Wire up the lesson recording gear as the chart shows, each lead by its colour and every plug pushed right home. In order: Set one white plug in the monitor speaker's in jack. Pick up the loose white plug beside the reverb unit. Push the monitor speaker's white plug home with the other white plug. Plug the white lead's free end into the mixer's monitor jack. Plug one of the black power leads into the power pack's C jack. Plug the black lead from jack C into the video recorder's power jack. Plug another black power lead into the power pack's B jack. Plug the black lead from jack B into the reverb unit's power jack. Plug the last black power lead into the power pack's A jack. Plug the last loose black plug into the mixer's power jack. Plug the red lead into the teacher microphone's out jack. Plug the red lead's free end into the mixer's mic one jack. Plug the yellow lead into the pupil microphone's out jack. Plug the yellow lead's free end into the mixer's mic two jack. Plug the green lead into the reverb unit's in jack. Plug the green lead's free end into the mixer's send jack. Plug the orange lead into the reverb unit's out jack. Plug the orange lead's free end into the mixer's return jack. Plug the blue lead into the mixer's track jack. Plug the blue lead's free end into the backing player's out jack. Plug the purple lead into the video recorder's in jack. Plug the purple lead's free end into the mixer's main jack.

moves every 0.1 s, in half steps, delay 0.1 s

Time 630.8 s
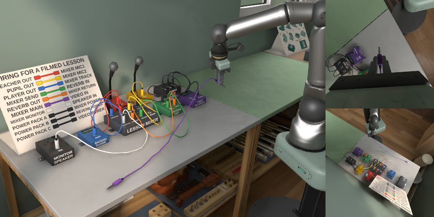C526 R562623579509596526523523405013e640543538

R464486572494518532500e496502506
R462492574496518534500e488504499
R462496574496516534500
R464498574494516532500
R462500574494518532500
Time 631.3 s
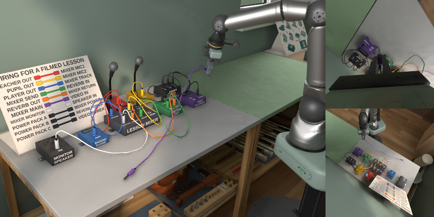C526 R552621599484596521499521402013e636544539

R462504574496518534500
R464514572496516534500
R468524566494516534500
R473542553494516534500
R478558537494516534500
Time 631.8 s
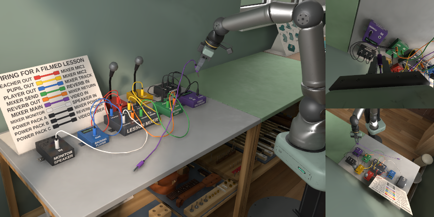C526 R542626617458588521478512403013e627547543

R483570521494518532500
R491576510494516530500
R496576502497512524500
R500572500497510518500
R500556496
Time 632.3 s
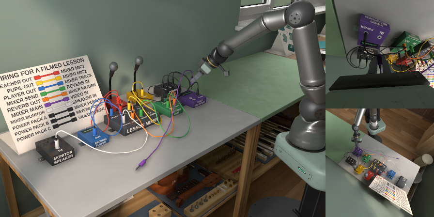C526 R540646621441577524463501407013e624548552

R502536498
R500518498500500502500
hold
R500500500500500500500
hold
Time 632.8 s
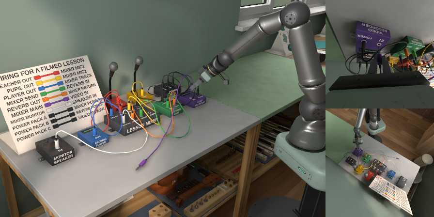C526 R540650621440576524463500407013e622549554

hold
hold
R500502500
R502508500
R502512498
R500510498
